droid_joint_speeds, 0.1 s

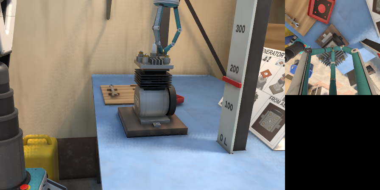R joints 103 33 -90 71 -85 102 -74, 621 -157 1015, -4 -5 -100, 38 -92 3, 4, tips 0 -8 197, 8 4 199, -6 6 198. Torso joints 313. Camera 443 -1051 1121, 13 95 -29, 99 -12 5

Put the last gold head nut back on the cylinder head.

[0.03, -0.04, -0.05, -0.01, 0.00, 0.02, 2.23, 1.00, 0.000, 0.000, 0.000, 0.000, 0.000, 0.000, 0.000, 0.000, 0.000, 0.000]
